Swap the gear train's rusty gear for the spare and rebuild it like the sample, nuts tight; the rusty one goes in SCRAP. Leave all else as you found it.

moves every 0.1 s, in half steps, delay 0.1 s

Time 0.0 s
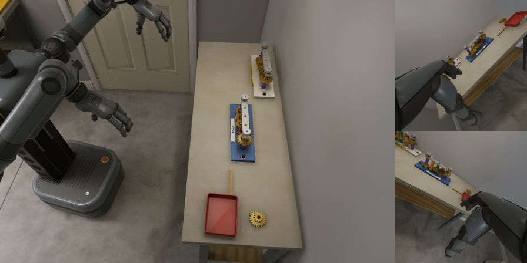C556 R431682379500600500596500473096t517487622i529606624m506607625r482607621e352676331 L456677486500600500403500526096t517513622i529394623m506393625r482393621e388685549

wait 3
Re498494496 L500502500e493492505
Re497490494 Le489484509
Re495488493 Le487480509
Re495486493 Le487480511
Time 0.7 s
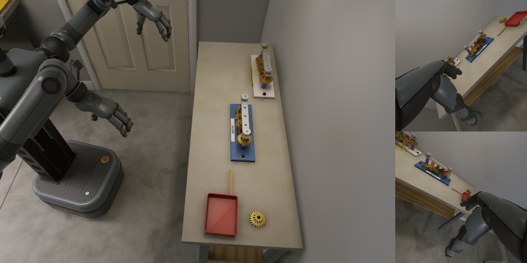C556 R431682379500600500596500473096t517487622i529606624m506607625r482607621e352674330 L456678486500600500403500526096t517513622i529394623m506393625r482393621e386682550

R500502500e495484492 Le485476511
Re493482491 Le483470513
Re493480489 Le481466512
Re493476489 Le479462514
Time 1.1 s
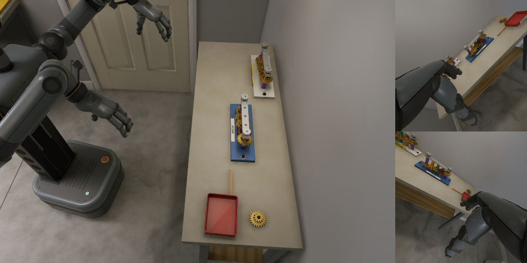C556 R431682379500600500596500473096t517487622i529606624m506607625r482607621e350670328 L456678486500600501403500526096t517513622i529394623m506393625r482393621e383676553

Re491474489 Le477458514
Re491474491 Le477456512
Re493474491 Le479458510
Re493474491 Le479456510
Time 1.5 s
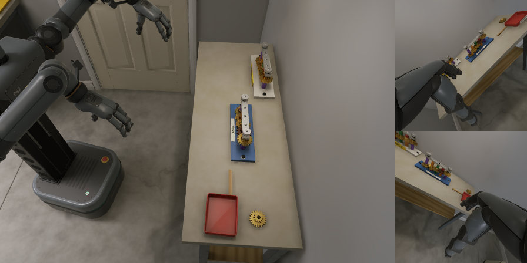C556 R431682379500600500596500473096t517487622i529606623m506607625r482607621e349664326 L456678486500600501403500526096t517513622i529394623m506393625r482393621e378667555

Re493474491 Le479454508
Re493474493 Le481456506
Re495476493 Le486460505
Re495476493 Le486458505
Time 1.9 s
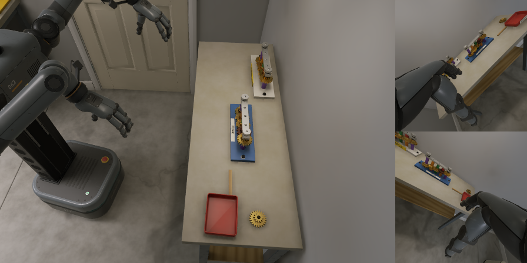C556 R431682379500600499596500473096t517487622i529606624m506607625r482607621e348659325 L456678486500600501403500526096t517513622i529394623m506393625r482393621e374657557

Re495474493 Le486456505
Re495472493 L500500500e488456505
Re495470493 Le488454503
Re494474495 Le490458503
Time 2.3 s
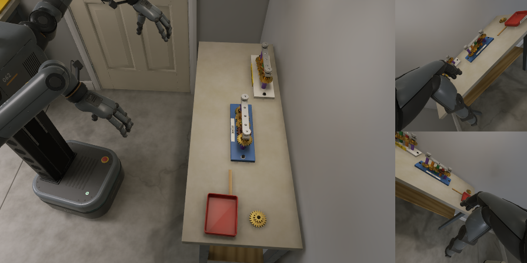C556 R431682379500600499596500473096t517487622i529606623m506607625r482607621e346652324 L456678486500600501403500526096t517513622i529394623m506393625r482393621e371647558

Re496480496 L500498500e494468501
Re498484498 Le496476502
R500498500e498488498 Le496482502
Re498492498 L500498500
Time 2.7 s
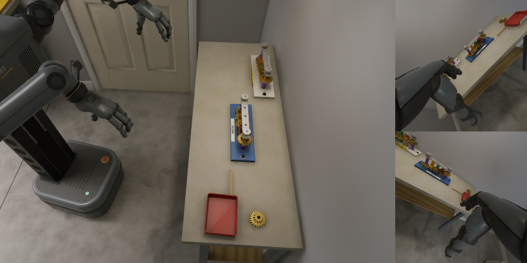C556 R431682379500600499596500473096t517487622i529606624m506607625r482607621e346649323 L456678486500600501403500526096t517513622i529394623m506393625r482393621e370642558

hold
hold
hold
hold
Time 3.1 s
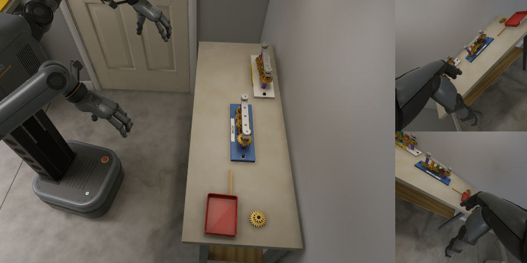C556 R431682379500600499596500473096t517487622i529606624m506607625r482607621e346648323 L456678486500600501403500526096t517513622i529394623m506393625r482393621e370641558

hold
B505500501
B515500503
B526500506
B536500509
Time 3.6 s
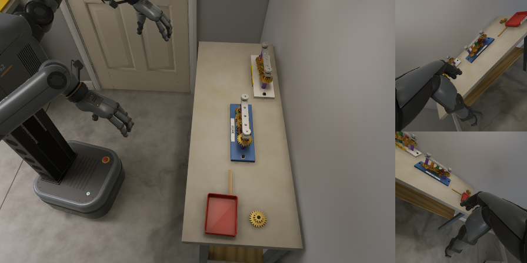C556 R434681379500600499596500473096t517487622i529606624m506607625r482607621e352648322 L459677486500600501403500526096t517513622i529394623m506393625r482393621e375641557

B545501512
B553501514
B558501513
B563501512
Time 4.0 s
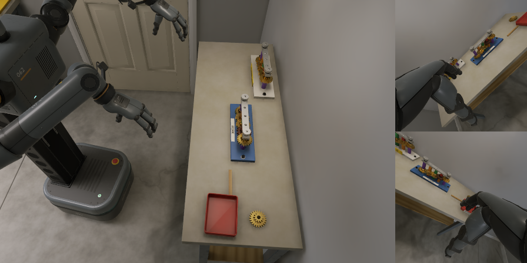C556 R458682378500600499597500477096t517487622i529606623m506607625r482607621e379648318 L478677486500600501402500522096t517513622i529394623m506393625r482393621e392641554

B566501514
B567501515
B566501515
B563501514
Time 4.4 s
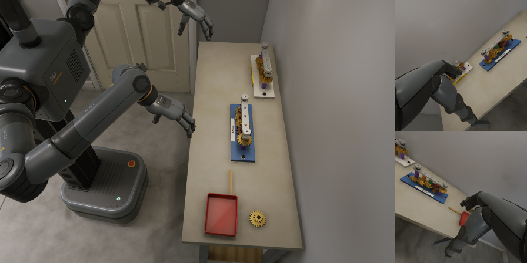C556 R489682377500600500598500481096t517487622i529606623m506607625r482607621e413648314 L505678486500600501402500518096t517513622i529394623m506393625r482393621e416641550

B558501513
B552501512
B545501510
B536500507
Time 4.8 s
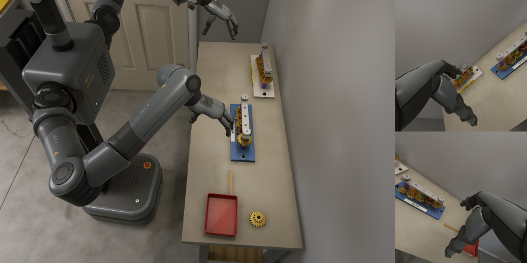C556 R516682379500600499599500486096t517487622i529606623m506607625r482607621e441648312 L527678488500600501401499513096t517513622i529394623m506393625r482393621e434641549

B527500504
B516500504
B506500503
hold
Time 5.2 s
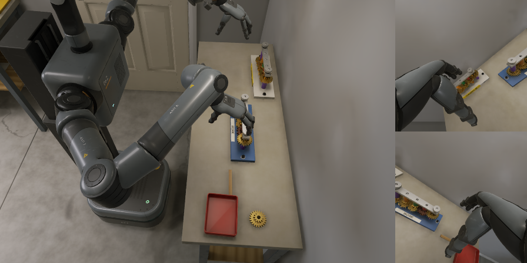C556 R527683379499600499599501487096t517487622i529606623m506607625r482607621e450648312 L537678489499600501401499512096t517513622i529394623m506393625r482393621e441641548

hold
hold
hold
hold
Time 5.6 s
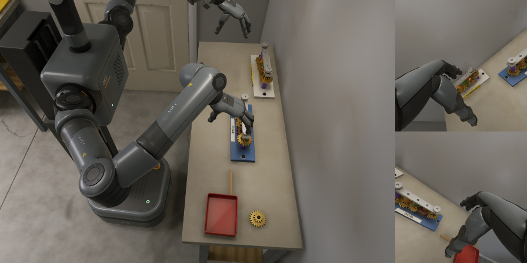C556 R526682379500600499599500487096t517487622i529606623m506607625r482607621e450648312 L536677489500600501401500512096t517513622i529394623m506393625r482393621e440641548

hold
hold
R515518511500492500500t500503501i500497501m500497500r500497500 L504510480500502500500t500497501i500503501m500503500r500503500
R534542523500484500500t500508502i499492501m500491500r501491500 L512524459500506500500t500492502i499508501m500509500r501509500
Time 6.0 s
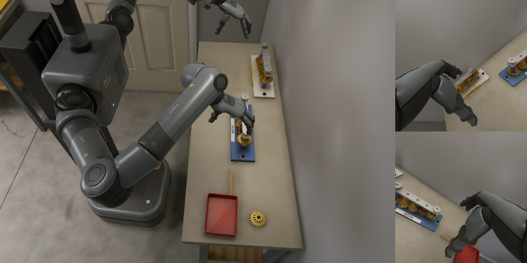C556 R527682380500600499599500488096t517487622i529606624m506607625r482607621e451649312 L536677489500600501401500512096t517513622i529394623m506393625r482393621e442642548

R551562533500476500500t500511502i499489501m500488500r501488500 L521538442500508500500t500489501i499511501m500512500r501512500
R561572537500472500500t500511501i499488500m500488500r501489500 L526546430500508500500t500489501i499512500m500512500r501512500
R563576540500470500500t500511500i499489500m500488500r501488500 L525546422500510500500t500488500i499511500m500512500r501512500
R559574539500470498500t500510500i499489500m500488500r501488500 L521546420500510500500t500488500i499511500m500512500r501512500
